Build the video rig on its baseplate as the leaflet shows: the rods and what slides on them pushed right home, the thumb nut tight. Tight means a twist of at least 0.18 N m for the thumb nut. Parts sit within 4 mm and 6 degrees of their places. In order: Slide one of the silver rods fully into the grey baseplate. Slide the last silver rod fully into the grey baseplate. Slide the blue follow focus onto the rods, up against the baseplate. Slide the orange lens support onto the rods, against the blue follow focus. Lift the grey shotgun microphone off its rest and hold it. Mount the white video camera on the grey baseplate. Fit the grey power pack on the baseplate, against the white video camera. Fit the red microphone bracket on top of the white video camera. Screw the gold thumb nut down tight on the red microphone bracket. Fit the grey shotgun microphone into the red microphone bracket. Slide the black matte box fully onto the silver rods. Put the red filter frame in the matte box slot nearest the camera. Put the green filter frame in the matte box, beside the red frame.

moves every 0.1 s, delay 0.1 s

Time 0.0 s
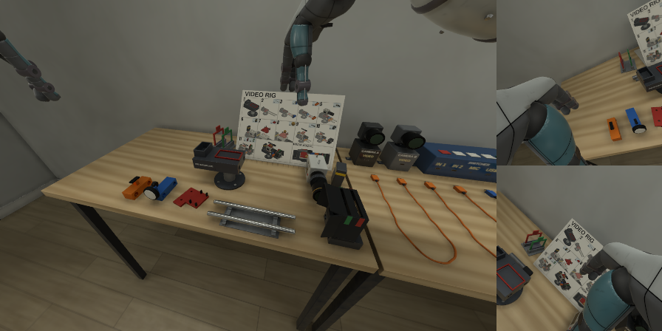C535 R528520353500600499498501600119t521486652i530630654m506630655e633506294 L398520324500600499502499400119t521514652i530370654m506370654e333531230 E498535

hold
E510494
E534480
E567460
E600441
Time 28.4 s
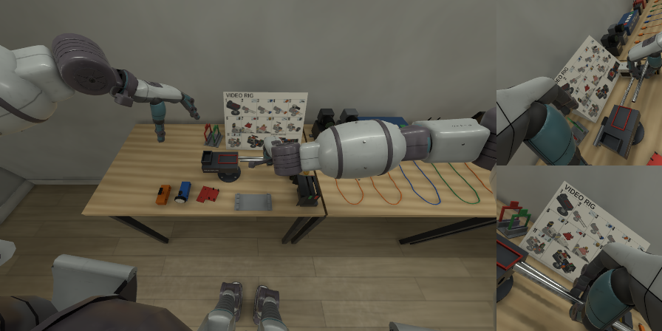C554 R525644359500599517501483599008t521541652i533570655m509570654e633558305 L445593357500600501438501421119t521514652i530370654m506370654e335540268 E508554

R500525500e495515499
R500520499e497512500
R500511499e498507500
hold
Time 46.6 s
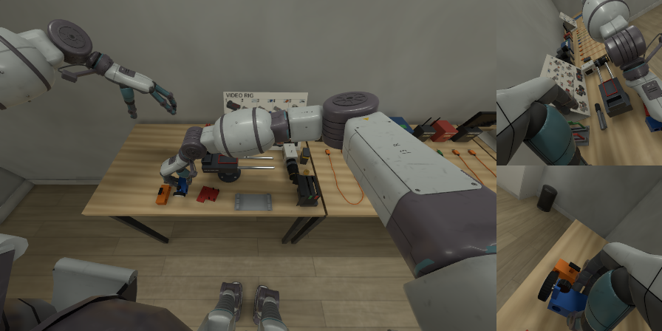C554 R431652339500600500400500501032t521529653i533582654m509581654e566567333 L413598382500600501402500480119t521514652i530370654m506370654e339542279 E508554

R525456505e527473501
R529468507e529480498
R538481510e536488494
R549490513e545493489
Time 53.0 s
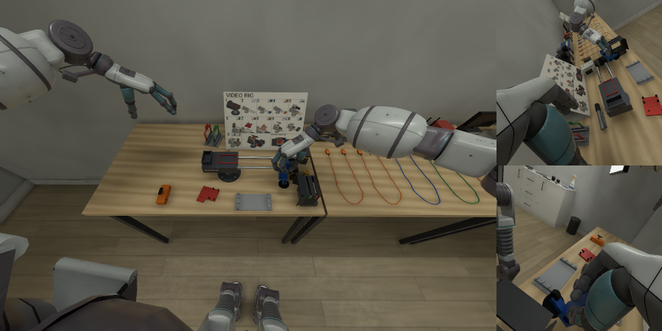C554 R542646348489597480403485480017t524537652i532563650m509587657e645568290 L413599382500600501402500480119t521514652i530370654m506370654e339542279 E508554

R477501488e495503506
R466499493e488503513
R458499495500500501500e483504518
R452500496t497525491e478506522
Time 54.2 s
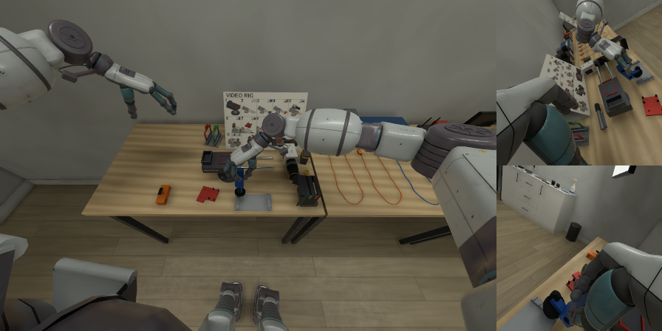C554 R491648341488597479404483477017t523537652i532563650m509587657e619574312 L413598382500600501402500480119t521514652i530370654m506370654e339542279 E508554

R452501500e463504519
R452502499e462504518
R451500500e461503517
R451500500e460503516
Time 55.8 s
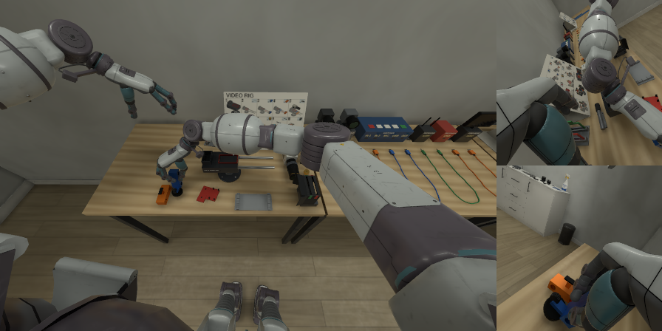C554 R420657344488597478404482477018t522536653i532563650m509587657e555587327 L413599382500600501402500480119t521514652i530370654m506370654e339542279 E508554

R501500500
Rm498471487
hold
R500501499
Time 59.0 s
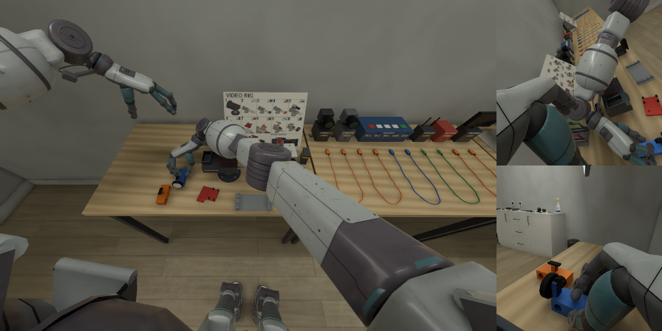C554 R420670359488581443404475485023t521532653i532564649m507587656e516595317 L413599382500600501402500480119t521514652i530370654m506370654e339542279 E508554

Rt500491500i501522504m502508499
Rt501491500i501525503m502508499
Rt501492500i501517502m501507499
Rt501496500m500503500
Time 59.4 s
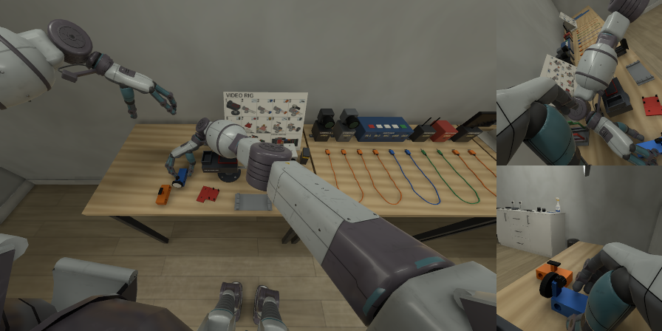C554 R420670359488582444404475485048t521523653i533588654m508596655e516595317 L413598382500600501402500480119t521514652i530370654m506370654e339542279 E508554

Rm500499500
R500499500 L499502501500499500500
R500492500t500496500i500504500m500502500 L495506505500496500500
R500483500t500493500i500508500m500507500 L489511510500490500500
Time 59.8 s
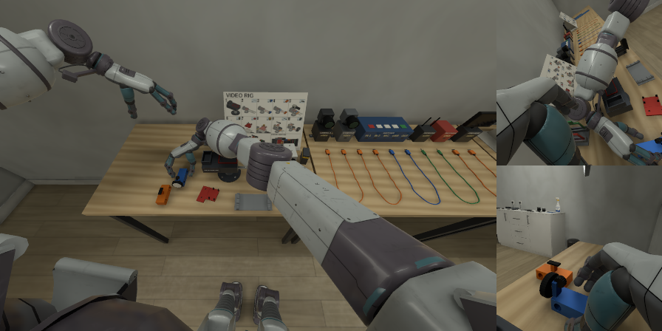C554 R420670359488582444404475485058t521519653i533596655m509597655e516595317 L413599383500600501402500479119t521514652i530370654m506370654e339542279 E508554

R500471500t500493500 L481519518500483500500
R500464499501500500500e532490514 L474526525500476500500
R500466499505502499500 L468532530500471499500
R499473497509504497500 L465534533501469499500
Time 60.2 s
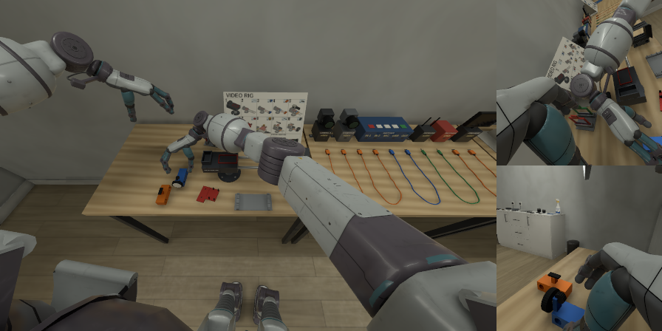C554 R420658359488583445404476485072t521512653i534604655m509604655e527593321 L406606390500600500410500457119t521514652i530370654m506370654e338543278 E508554

R499482496515507496500 L467534531501470500500
R498488494520509495500 L472528527501474501500
R499496493523510493500e538477512 L479521519501481501500
R498502492524510492500e526476510 L487513512502488500500
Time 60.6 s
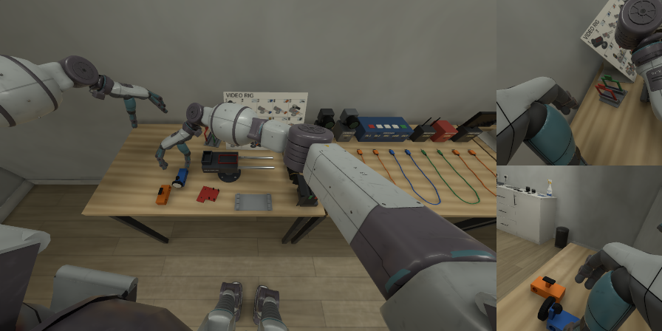C554 R420651358490593465402486490072t521512653i533604655m509604655e545586327 L392620402501600499436500423119t521514652i530370654m506370654e339545278 E508554

R497510493520509493500e514486505 L493507506502494500500
R497515494515506495500e506499501 L498503502501498501500
R498519497510504497500e502513496
R499517499506502498500e500519493
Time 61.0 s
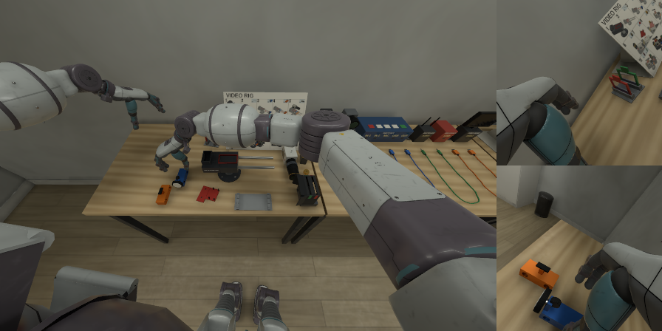C554 R419655357498600494400498500072t521512653i533604655m509604655e552580330 L389624406501600500445501416119t521514652i530370654m506370654e339546280 E508554

Re500513495
R500502500
hold
hold
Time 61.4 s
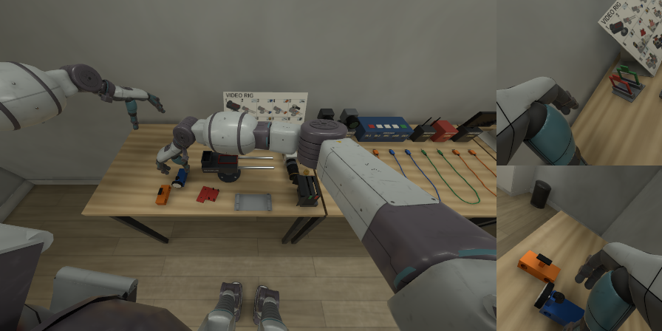C554 R419659357500600499400500502072t521512653i533604655m509604655e552585328 L389623406500600500445500416119t521514652i530370654m506370654e339546279 E508554

hold
R500502500t500503500
R501509500500501500500t500506500i500496500m500496500e499513494 L500500500
R501518501t500507500i500495500m500495500e498525489
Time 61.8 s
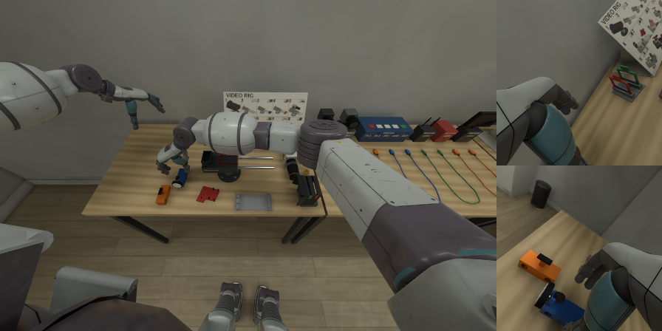C554 R419659357500600499400500502071t521513653i533604655m509604655e552585328 L389623406500600501445500416119t521514652i530370654m506370654e339546279 E508554

R501526500i500495500m500495500
R500529500t500504500i500495500m500495500
R500523501t500503500i500495500m500495500
R500516501t500503500i500495500m500495500
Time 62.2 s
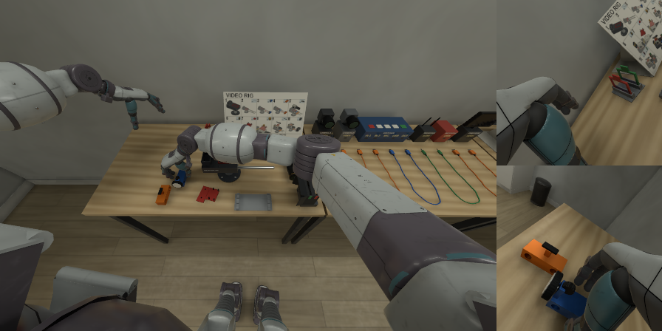C554 R419670357500600499400500503057t522519653i533597655m509597655e551594324 L389623406500600501445500416119t521514652i530370654m506370654e339546279 E508554

R500507500t500503500i500495500m500495500
Rt500503500i500495500m500495500
Rt500504500i500495500m500495500
Rt500504500i500495500m500495500
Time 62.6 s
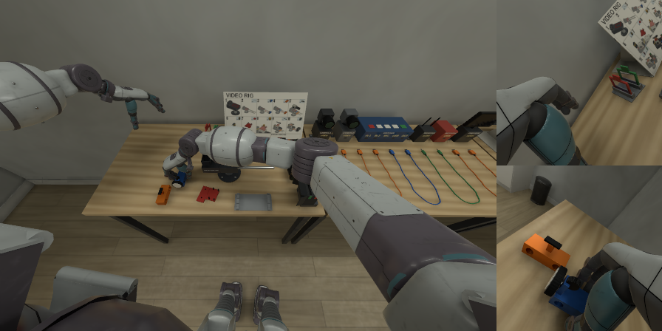C554 R419673357500600499400500503047t522523653i533591655m509591655e550596323 L389623406500600501445500416119t521514652i530370654m506370654e339546279 E508554

Rt500504500i500495500m500495500
Rt500504500i500495500m500495500
Rt500504500i500495500m500495500
Rt500504500i500495500m500495500
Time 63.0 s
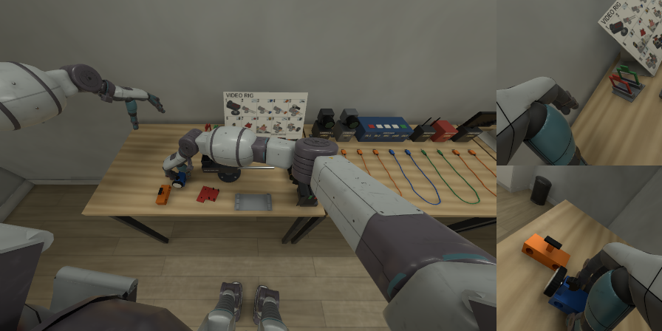C554 R419673357500600499400500503037t522528653i533585655m509585655e550596323 L389623406500600500445500416119t521514652i530370654m506370654e339546279 E508554

Rt500505499i500498499m500498499
Rt501517496i499493498m500493497
Rt502529492i498487496m500488495
R500500500t503531490i498485495m499485494
Rt503532490i498483495m499484494
hold
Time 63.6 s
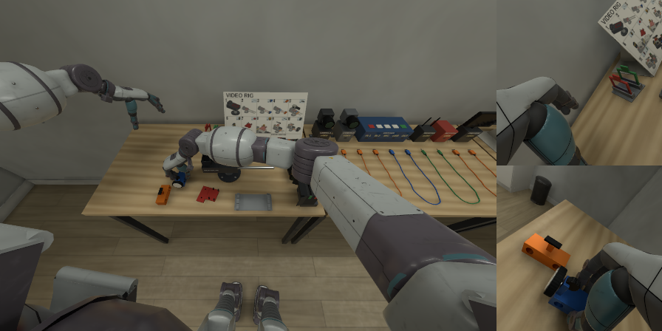C554 R419673357500600499400500503032t522531653i533583654m509583654e550596323 L389623406500600500445500416119t521514652i530370654m506370654e339546279 E508554

R500499500
R500493500
R500485500
R500473500
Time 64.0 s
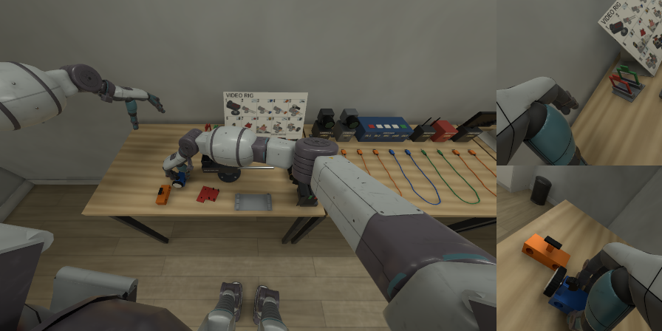C554 R419672357500600499400500503032t522531653i533583654m509583654e550596323 L389623406500600500445500416119t521514652i530370654m506370654e339546279 E508554

R502464499
R509456500e515476511
R517452501e522473511
R528451503e531474509
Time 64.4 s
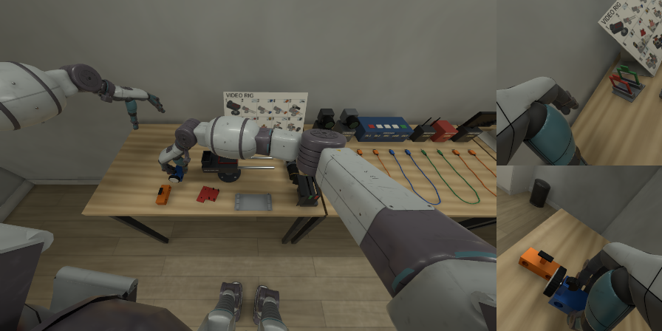C554 R421658357500600500400500503032t522531653i533583654m509583654e555589326 L389623406500600500445500416119t521514652i530370654m506370654e339546279 E508554

R536453503e538476506
R541457503e541479504
R543464503e542482501
R548477503e545488496
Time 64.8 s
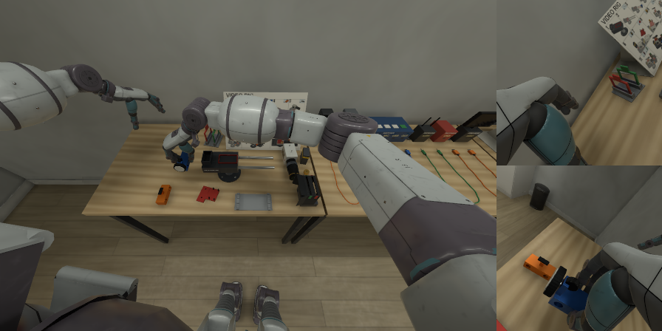C554 R435638358500600500400500503032t522531653i533583654m509583654e570579329 L389623406500600501445500417119t521514652i530370654m506370654e339546279 E508554

R554488505e548492491
R560495505499499500500e551496486
R563499505e552498482
R564501505e551498480
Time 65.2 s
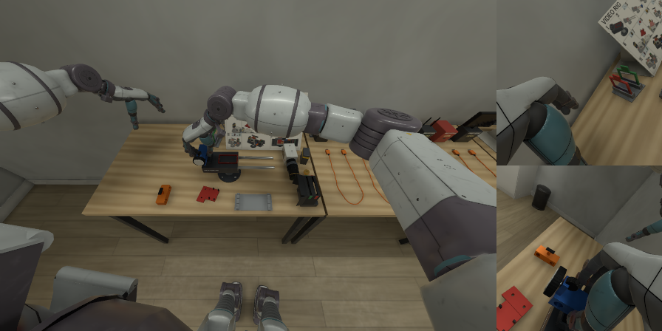C554 R457631360500600500400500502032t522531653i533583654m509583654e591575326 L389623406500600501445500416119t521514652i530370654m506370654e339546279 E508554

R563501505
R563501505500500499500
R563502505
R563505505e542496473
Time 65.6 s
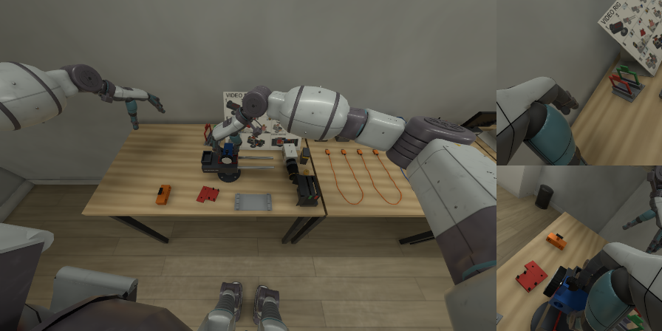C554 R484631362499600501400499502032t522531653i533583654m509583654e612575316 L389624406500600500445500416119t521514652i530370654m506370654e339546279 E508554

R563509505499499499500e539497472
R562511505e536499472
R561514505e533501471
R560515505e530501471
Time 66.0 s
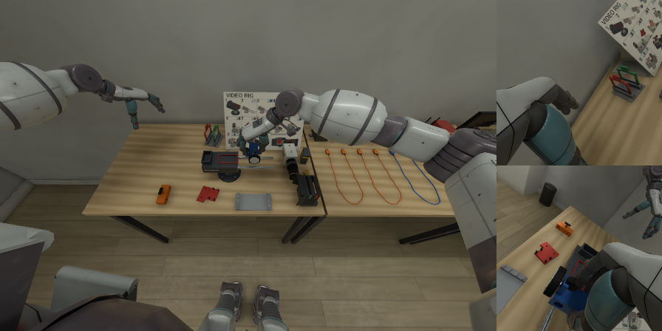C554 R510635364500600501400500501032t522531653i533583654m509583654e629574304 L389623406500600501445500416119t521514652i530370654m506370654e339546279 E508554

R557514505e526500473
R547518503e519503478
R535521503e512505484
R521523502e505507491
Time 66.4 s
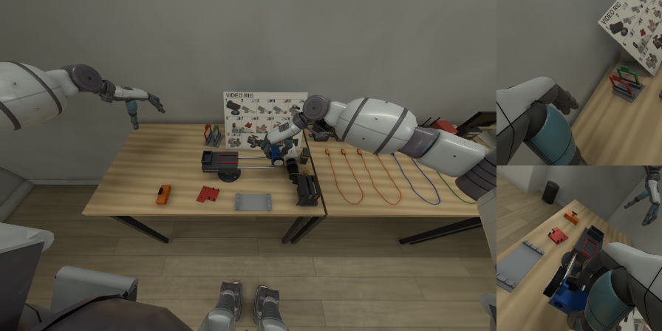C554 R534642366500600501400500501032t522530653i533583654m509583654e640575292 L389624406500600500445500416119t521514652i530370654m506370654e339546279 E508554

R510526501e500509495
R503524500e498510499
R501518501e497507500
R501511500
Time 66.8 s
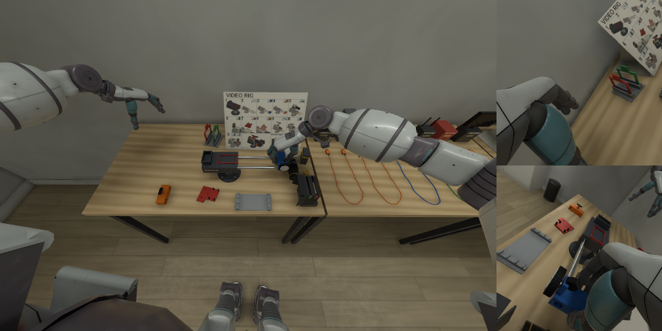C554 R540652366500600500400500501032t522530653i533583654m509583654e641579289 L389623406500600501445500416119t521514652i530370654m506370654e339546279 E508554

hold
hold
R499500499
hold
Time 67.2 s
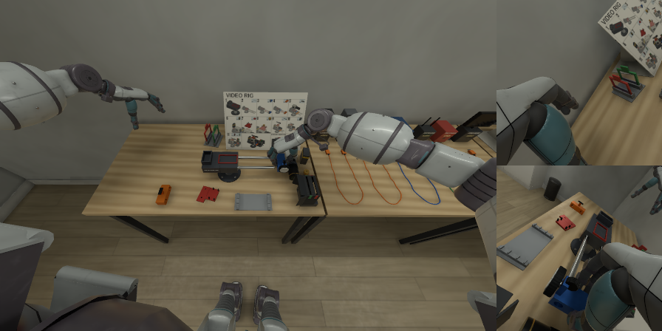C554 R540655367500600500400500501032t522530653i533583654m509583654e641580289 L389623406500600500445500416119t521514652i530370654m506370654e339546279 E508554

hold
R495498500499499500500
R490497500
R489498500
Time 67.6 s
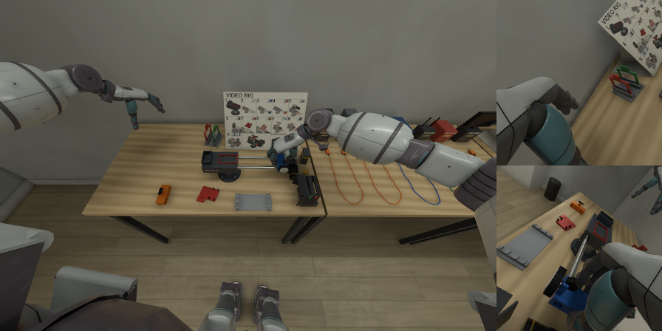C554 R539655367500600500400500501032t522530653i533583654m509583654e640580289 L389623406500600500445500416119t521514652i530370654m506370654e339546279 E508554

R492501500
R496502500
R498502500
R497500500
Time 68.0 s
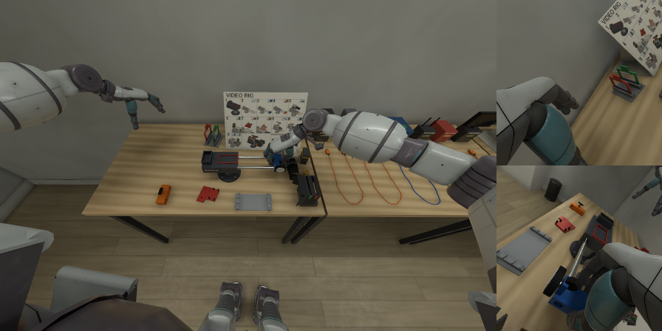C554 R536655367500600500400500500032t522530653i533583654m509582654e639581291 L389624406500600500445500416119t521514652i530370654m506370654e339546279 E508554

R495498500
hold
hold
hold
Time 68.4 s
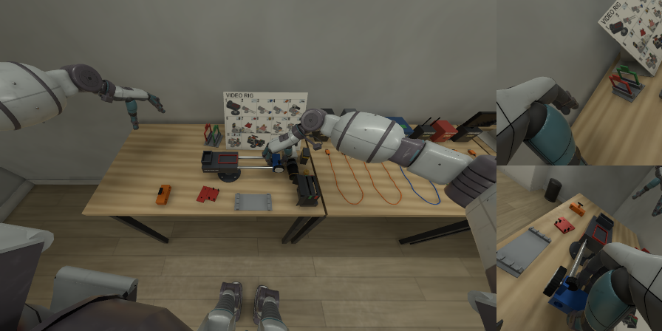C554 R535655367500600499400500500032t522530653i533583654m509582654e638581292 L389624406500600500445500416119t521514652i530370654m506370654e339546279 E508554

R493499500
R485499500
R475499499
R468499500e484501517
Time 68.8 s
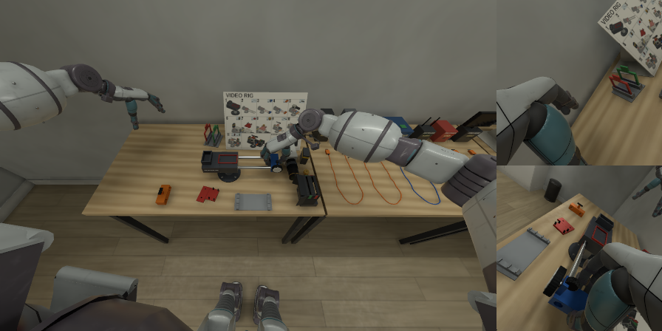C554 R531655367500600500400500500032t522530653i533583654m509582654e636582293 L389623406500600501445500416119t521514652i530370654m506370654e339546279 E508554

R463498500e480500519
R462498500500499500500e478502519
R463498500e478503518
R465500499
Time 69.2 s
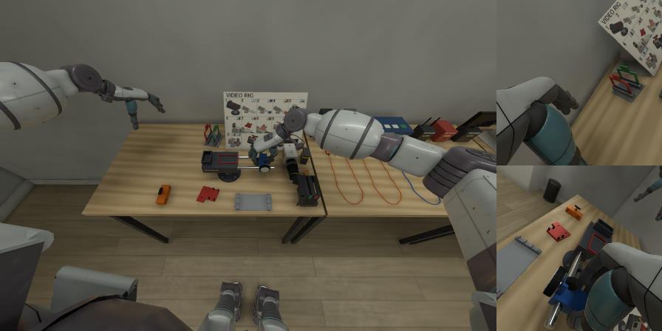C554 R517654367500600499400500500032t522530653i533583654m509582654e629582300 L389623406500600501445501416119t521514652i530370654m506370654e339546279 E508554

R473498500
R481498500
R490499500
hold
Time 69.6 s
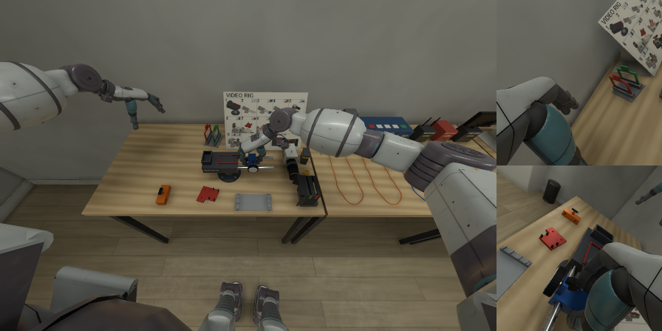C554 R505655366501600499400501499032t522530653i533583654m509582654e621584306 L389623406500600500445500416119t521514652i530370654m506370654e339546279 E508554

hold
hold
R500499499t501525493i499488497m500489496
R502499499t500509498i500496499m500496499
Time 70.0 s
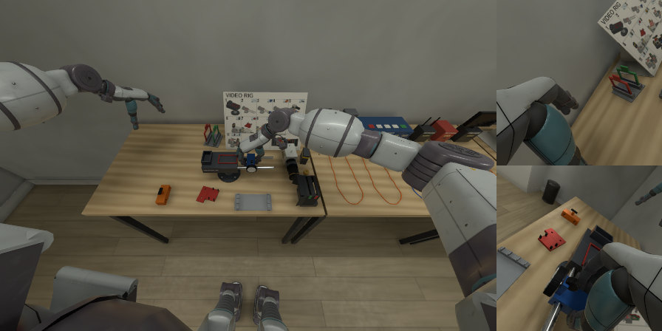C554 R504655367500600499400500500032t522530653i533582654m509582654e621584306 L389623406500600500445500416119t521514652i530370654m506370654e339546279 E508554

R503497500500500504500t500499500i500501500m499500500
R504495500500500510500m499500500
R506494499500500516500m500500499
R506494499500499520500t500500499i500501500m501501500
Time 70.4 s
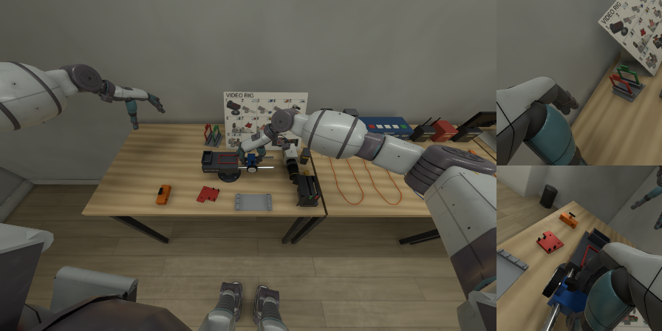C554 R505653366493600499400493499036t522527653i533584655m508583655e623586303 L389624406500600500445500416119t521514652i530370654m506370654e339546279 E508554

R505495500500499522500t500498500i500503500m500503500
R502496500500500522500t500494500i500507500m500508500e505530474
R496498500500501517500t500492500i500510500m500510500
R489499500500500511500t500495500i500507500m500508500
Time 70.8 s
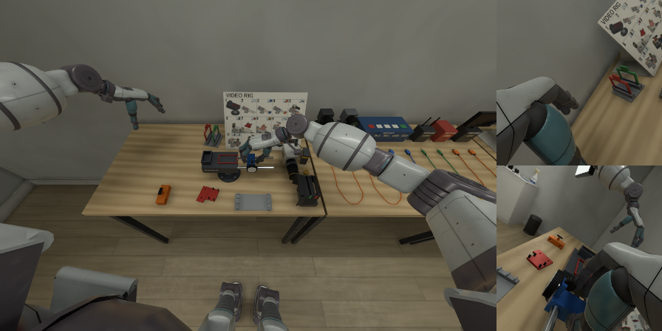C554 R505650366463593499407463499042t522525653i533588655m508587655e627598292 L389623406500600500445500416119t521514652i530370654m506370654e339546279 E508554

R482500500500500506500
R479501501t500501500
R480500500
R484501500t499502500
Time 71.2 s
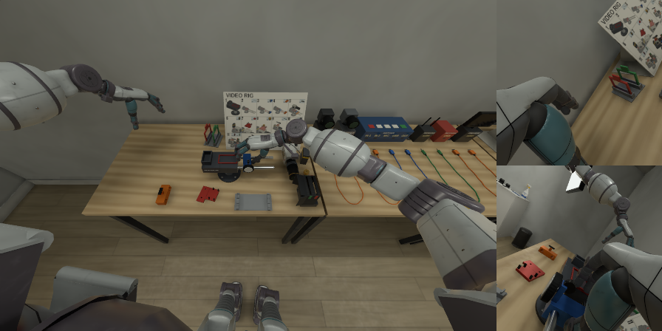C554 R499650367453589499412453499054t522519653i533595655m509592654e624604290 L389623406500600500445500416119t521514652i530370654m506370654e339546279 E508554

R488502499m501509503
R489503499m501514504
Rt500502501m501504501
R499499501m500499500
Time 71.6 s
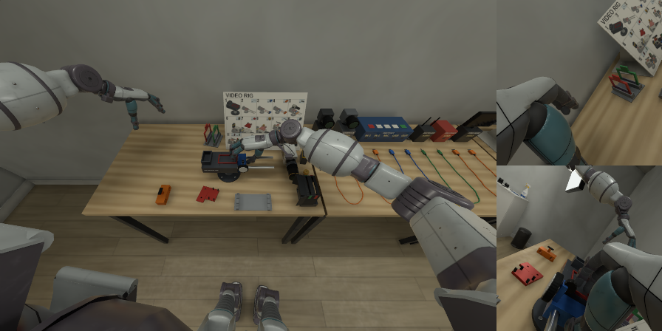C554 R494650366453589499411453499056t521520653i533595655m509596655e621605292 L389624406500600500445500416119t521514652i530370654m506370654e339546279 E508554

R505500500t500505500
R508500500e505497498
R506500500t500504499
Rt500500499
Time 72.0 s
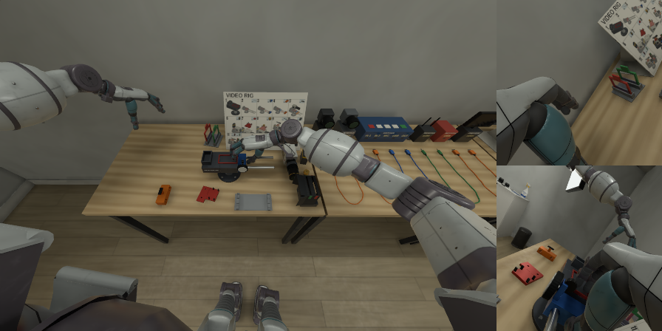C554 R495650366454589499411454499053t521522654i533595655m509596655e622604292 L389623406500600500445500416119t521514652i530370654m506370654e339546279 E508554

Rt500499500
Rt500498500
R500498500t500497500i500502500m500501499
R501491500t500494500i500505500m500504499
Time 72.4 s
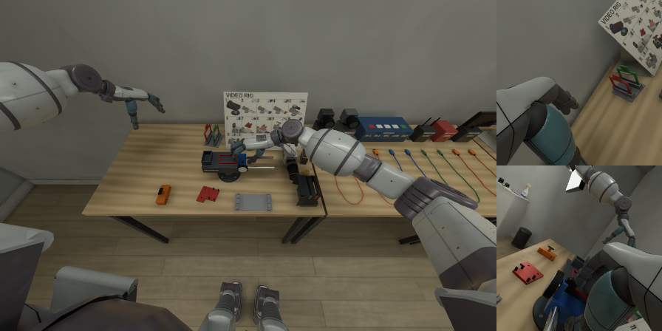C554 R496650366454589499411454499054t521521653i533595655m509596655e623604292 L389623406500600500445500416119t521514652i530370654m506370654e339546279 E508554

R501482500t500492500i500508500m500508500
R500468500t500490500i500510500m500510500
R498457500t500489500i500511500m500511500e509478508
R494456498499502499500t500489500i500511500m500511500e510475510
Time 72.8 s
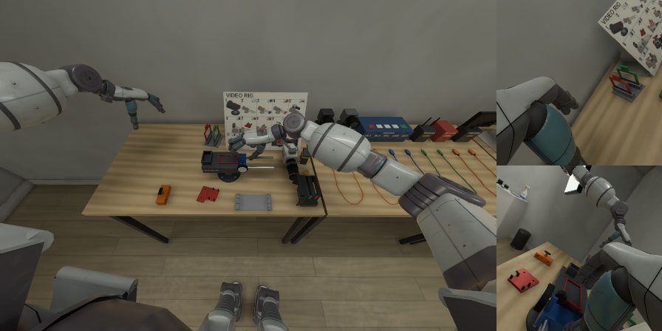C554 R496640366454589500411454499073t521511653i533605655m509605654e624601293 L389623406500600500445500416119t521514652i530370654m506370654e339546279 E508554

R488462495499506498500t500489500i500511500m500511500e508476509
R477475491498511497500t500489500i500510500m500510500e506476510
R468483489498515496500t500489500i500510500m500510500e502471515
R466494486497516496500t500490499m500511500e497474517
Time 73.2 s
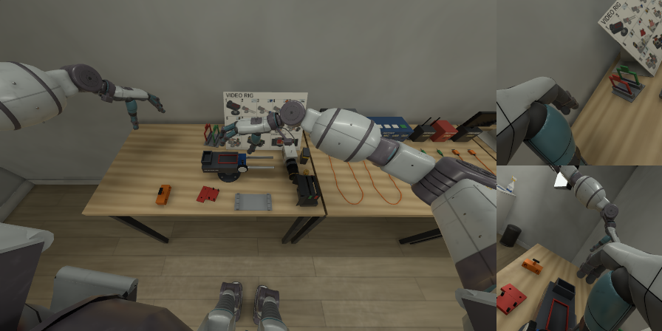C554 R489626364458591503410458511102t521497653i534620655m509619654e627590297 L389623406500600501445500416119t521514652i530370654m506370654e339546279 E508554

R467501486497515497500t501492499i500508499m500509500e493482517
R468504487498514497500m500506500
R467506487497514497500
R464508487497516497500t500499500
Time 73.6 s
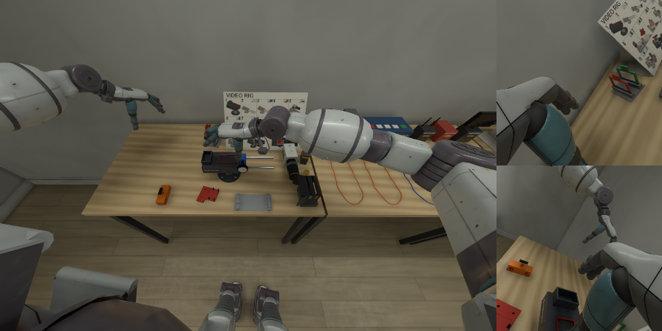C554 R475626358465593507412464532119t522487652i534630654m509630655e624582304 L389624406500600500445500417119t521514652i530370654m506370654e339546279 E508554

R461512486496518496500
R457515485495521496500
R450518483494524496500
R444522481493527496500e425553499
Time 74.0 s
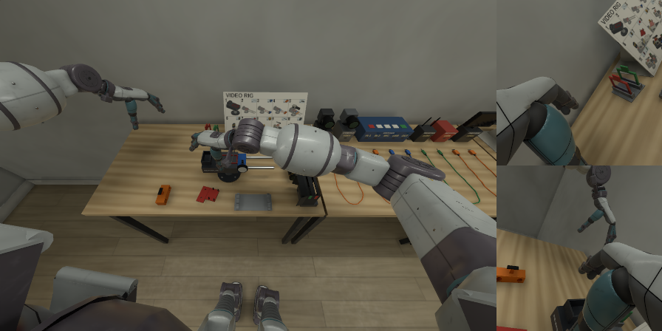C554 R458632353472596509423472558119t522486652i534630654m509630655e608598307 L389623406500600500445500416119t521514652i530370654m506370654e339546279 E508554

R441522480493528496500e418547497
R441522479492528497500e414541493
R442524478491528498500e413536488
R443525479491528499500e415524489
